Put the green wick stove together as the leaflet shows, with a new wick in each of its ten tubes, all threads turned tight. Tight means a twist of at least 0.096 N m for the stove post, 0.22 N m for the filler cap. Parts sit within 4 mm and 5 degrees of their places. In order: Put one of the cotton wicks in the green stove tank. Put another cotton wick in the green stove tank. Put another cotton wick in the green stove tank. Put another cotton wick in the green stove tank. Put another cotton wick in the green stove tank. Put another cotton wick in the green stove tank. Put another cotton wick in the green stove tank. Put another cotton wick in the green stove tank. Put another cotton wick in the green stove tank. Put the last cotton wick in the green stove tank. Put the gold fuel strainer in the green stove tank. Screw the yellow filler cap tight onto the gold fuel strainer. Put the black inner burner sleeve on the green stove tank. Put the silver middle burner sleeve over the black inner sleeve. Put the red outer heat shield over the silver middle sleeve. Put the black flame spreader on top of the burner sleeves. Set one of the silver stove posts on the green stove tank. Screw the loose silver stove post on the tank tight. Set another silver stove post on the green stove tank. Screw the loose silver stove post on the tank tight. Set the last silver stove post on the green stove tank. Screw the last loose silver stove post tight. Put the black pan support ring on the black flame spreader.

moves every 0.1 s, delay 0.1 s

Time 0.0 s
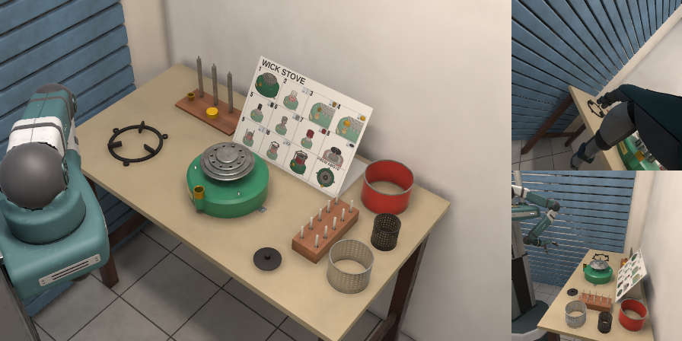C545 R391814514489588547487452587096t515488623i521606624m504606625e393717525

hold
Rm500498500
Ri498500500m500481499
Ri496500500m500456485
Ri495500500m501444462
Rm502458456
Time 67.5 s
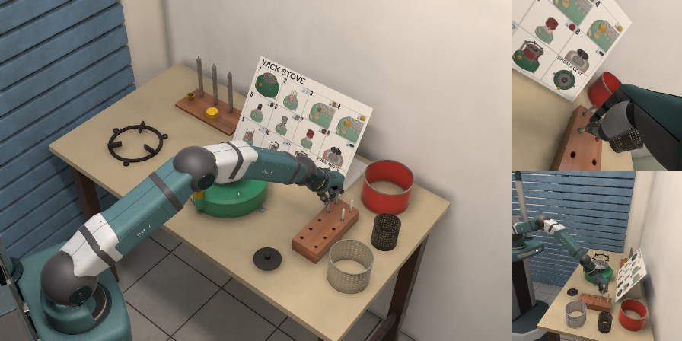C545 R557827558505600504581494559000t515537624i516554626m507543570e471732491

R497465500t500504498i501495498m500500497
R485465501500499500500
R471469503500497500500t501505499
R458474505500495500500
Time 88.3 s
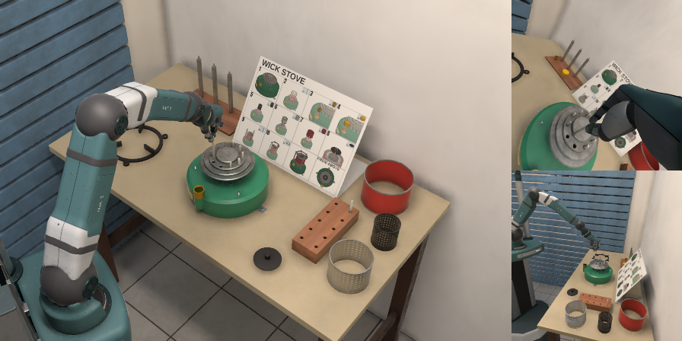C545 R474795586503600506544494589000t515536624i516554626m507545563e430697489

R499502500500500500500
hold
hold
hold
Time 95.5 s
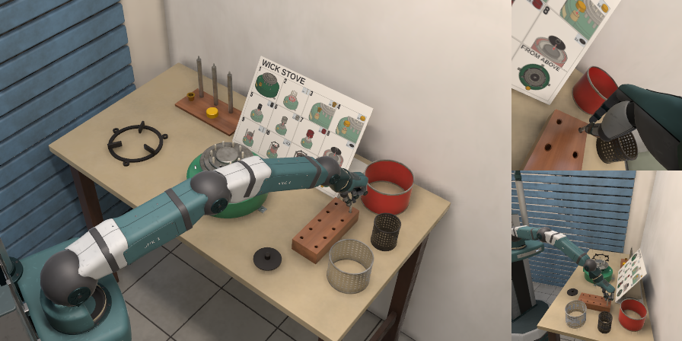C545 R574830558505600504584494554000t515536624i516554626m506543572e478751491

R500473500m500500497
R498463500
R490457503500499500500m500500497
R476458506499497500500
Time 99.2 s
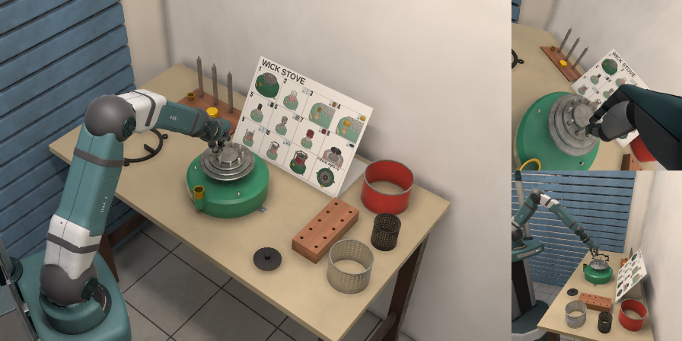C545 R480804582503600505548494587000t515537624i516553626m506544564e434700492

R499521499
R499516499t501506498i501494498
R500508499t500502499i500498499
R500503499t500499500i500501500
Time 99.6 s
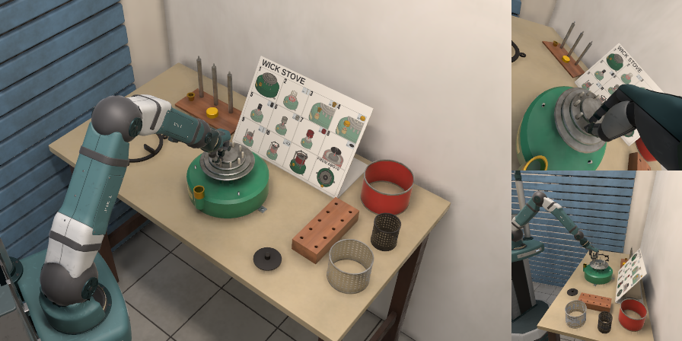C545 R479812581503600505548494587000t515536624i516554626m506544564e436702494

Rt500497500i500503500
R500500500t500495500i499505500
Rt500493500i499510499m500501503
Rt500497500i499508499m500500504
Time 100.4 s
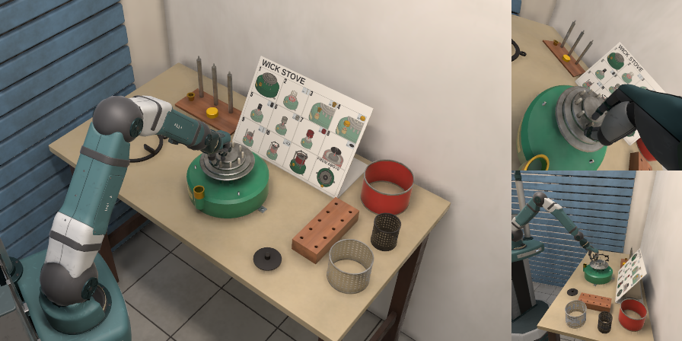C545 R479812581503600505548494587007t515530624i515564626m507543570e435702494

R501484496500500500500
R502486491500501500500m500501502
R506491479500503500500
R509494467500505500500
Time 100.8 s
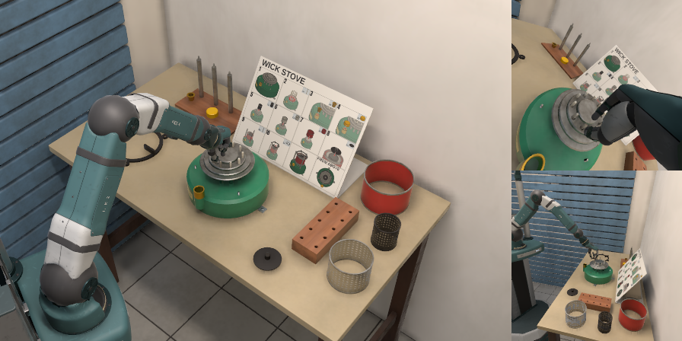C545 R480806579503600506549494587007t515531624i515563625m507543573e434698489

R512498455500506500500
R514499448499508500500
R516500446499509500500
R516501445500509500500
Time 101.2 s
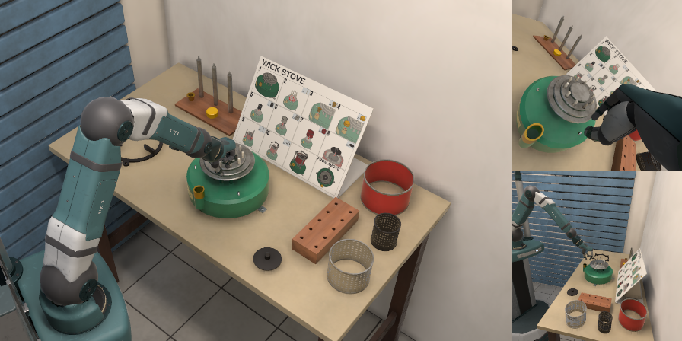C545 R485805560504600505558494582007t515531624i515563625m507543574e433692479

R516502444499510500500
R516502444499510500500
R517502445499511500500
R517503444499512500500
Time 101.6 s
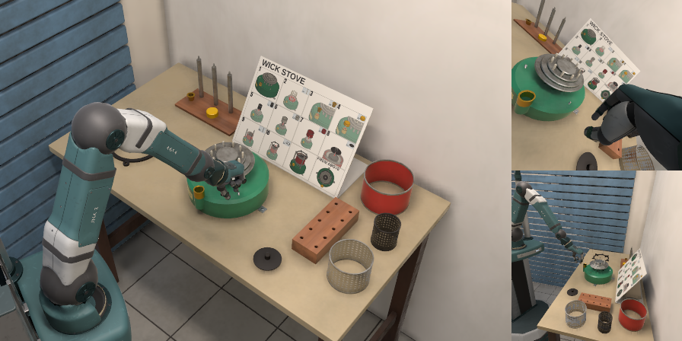C545 R490806538504600505568493573007t515531624i515563625m507543574e432688469

R517502444499512500500
R517502444499513500500
R517502443500513500500
R517502443499514500500
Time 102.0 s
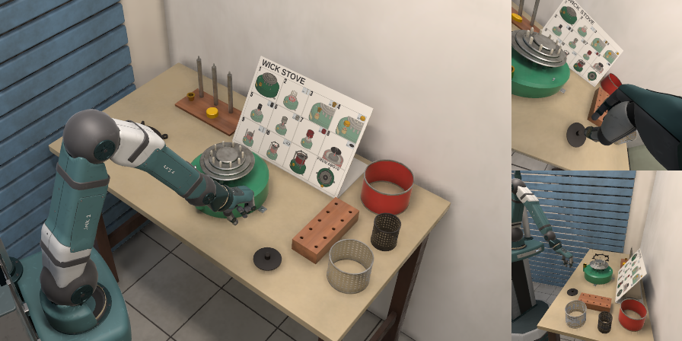C545 R496807516505600504580494560007t515531624i515563625m507543574e430685461

R517502443499514500500
R516502443499515500500
R516502445499514500500
R515502450499513500500
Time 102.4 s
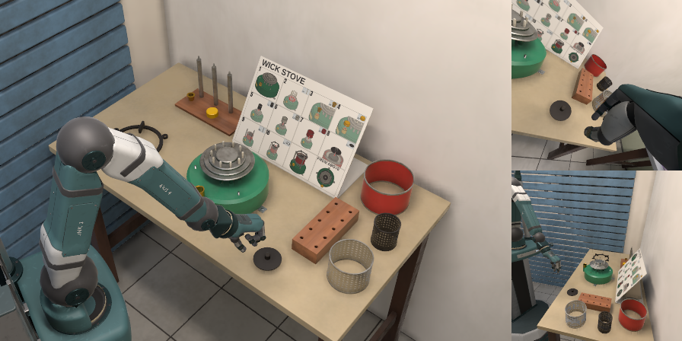C545 R502808491505600503591494540007t515531624i515563625m507543574e429684454

R512502461499510500500
R509501472499507499500
R505500484
hold
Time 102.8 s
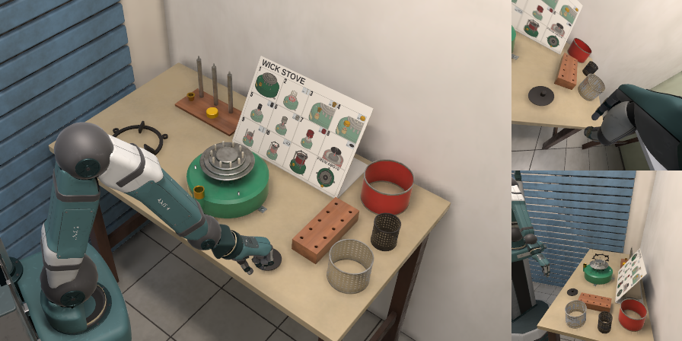C545 R506808480506600502595494530007t515531624i515563625m507543574e430684452

R502500498500501500500
R501500499
hold
hold
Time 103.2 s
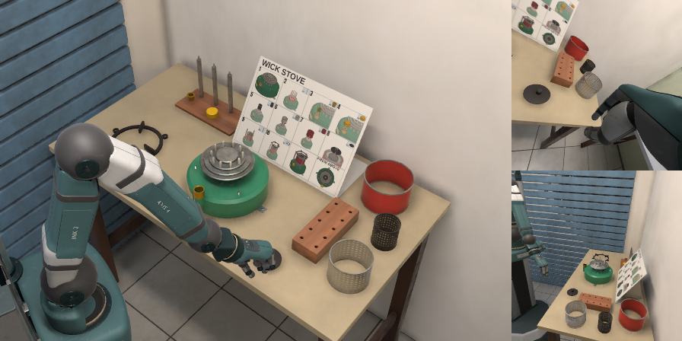C545 R506808480506600502595494530007t515531624i515563625m507543574e430684452

hold
B500500502
B500500507
B500500515
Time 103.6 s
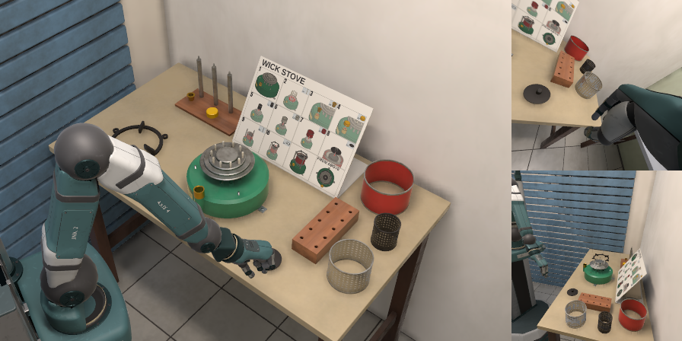C545 R506808480506600502595494530007t515531624i515563625m507543574e430684452

B500500523
B500500531
B500500539
R500500501 B500500546
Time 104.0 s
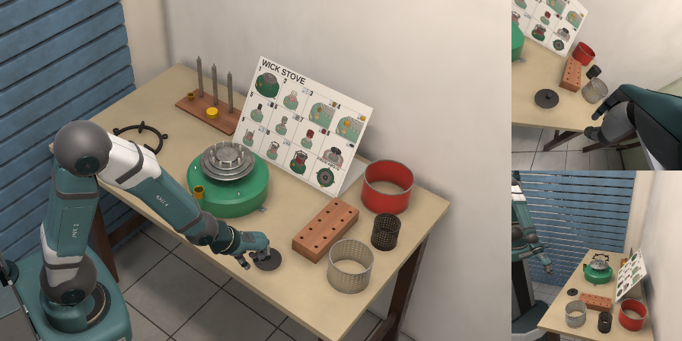C545 R502808489506600503592494538007t515531624i515563625m507543574e429684455

B500500553
B500500559
B500500565
B500500570
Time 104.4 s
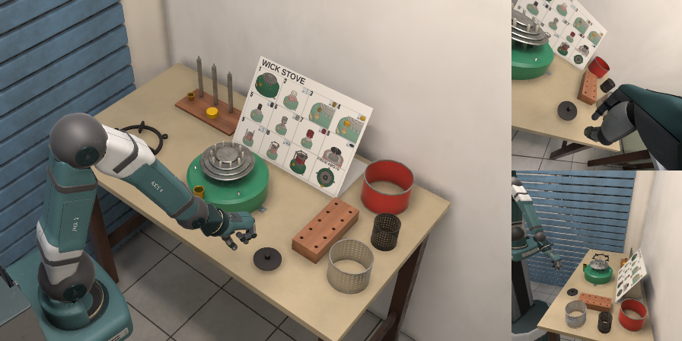C545 R490808509505600504583494555007t515531624i515563625m507543574e425684460

R499500500500499500500 B500500575
B500500579
B500500582
R500499500500500500500 B500500585
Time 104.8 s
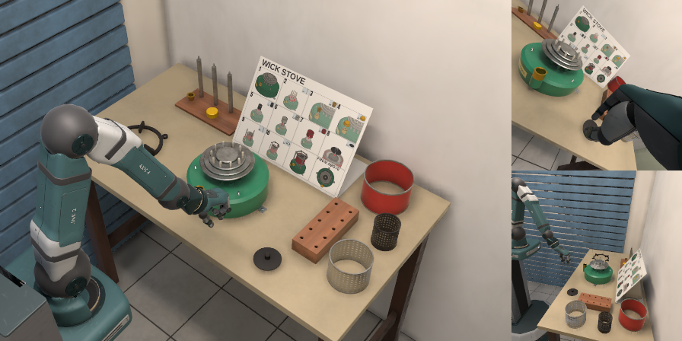C545 R471808528504600505568494573007t515531624i515563625m507543574e419684466

B500500587
R500500501 B500500588
B500500588
B500500588
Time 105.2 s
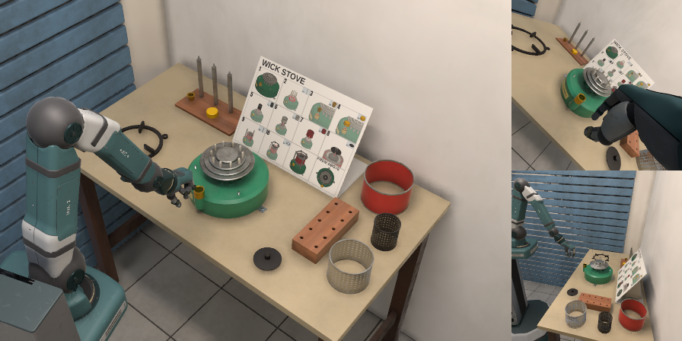C545 R449808543503600505550494586007t515531624i515563625m507543574e411684471

B500500587
B500500585
B500500581
B500500578
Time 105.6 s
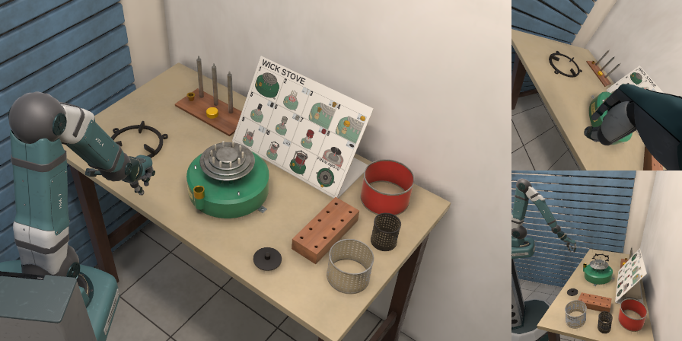C545 R422808553502600506528494596007t515531624i515563625m507543574e403684474

B500500575
B500500570
B500500565
B500500558
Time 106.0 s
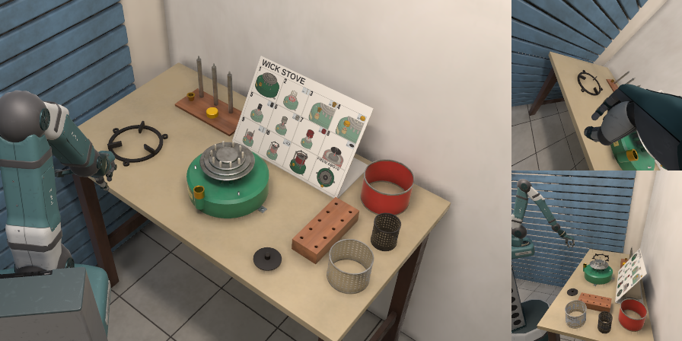C545 R398808556501600506508494599007t515531624i515563625m507543574e395684475

R501500500 B500500552
B500500545
B500500538
B500500530
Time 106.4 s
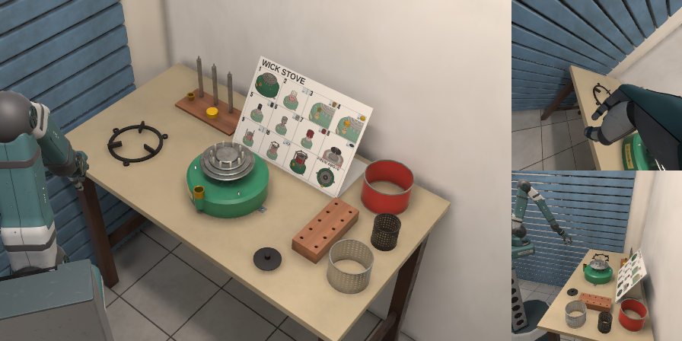C545 R382808555500600506495494600007t515531624i515563625m507543574e390684475

B500500523
B500500515
R501500500
B505500501
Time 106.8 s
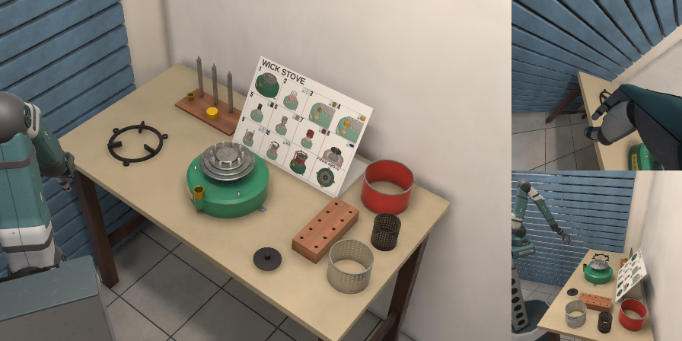C545 R376808554500600506490494599007t515531624i515563625m507543574e388684474

B514500499
B526500499
B537500499
B547500500
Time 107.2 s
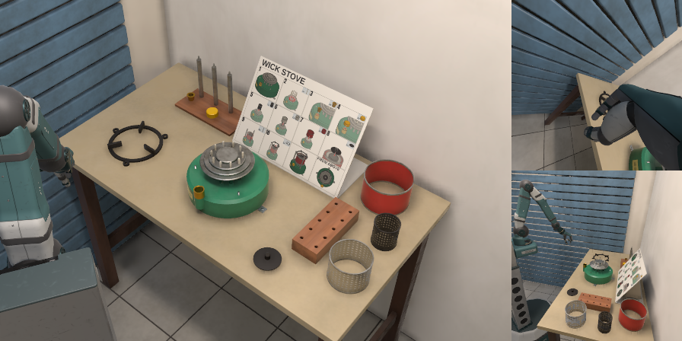C545 R373808565500600507490493599007t515531624i515563625m507543574e385684483

B555500500
B562500500
B566500500
B569500500
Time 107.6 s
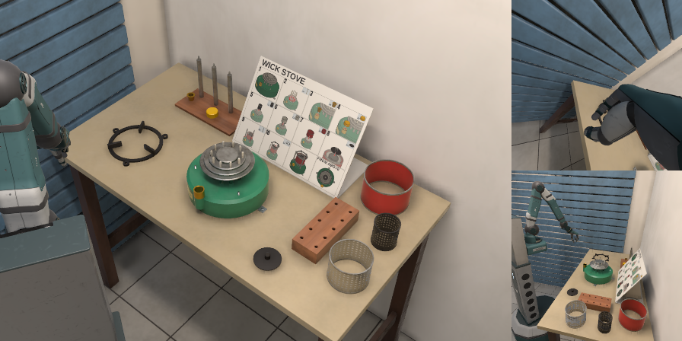C545 R366808587500600506490494599007t515531624i515563625m507543574e377684507

B570500500
B570500499
B566500499
B561500500
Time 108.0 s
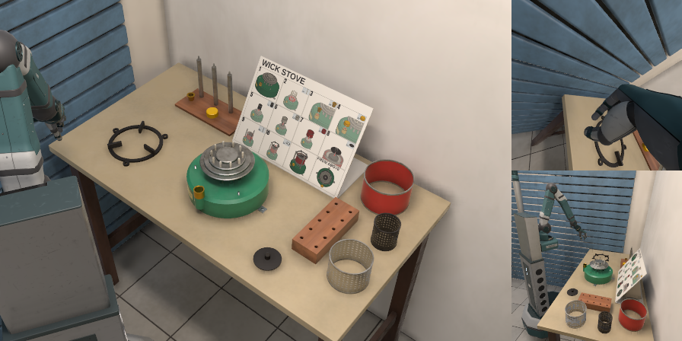C545 R357808614500600506490494599007t515531624i515563625m507543574e368684534

B554500500
B545500500
B535500500
B524500500
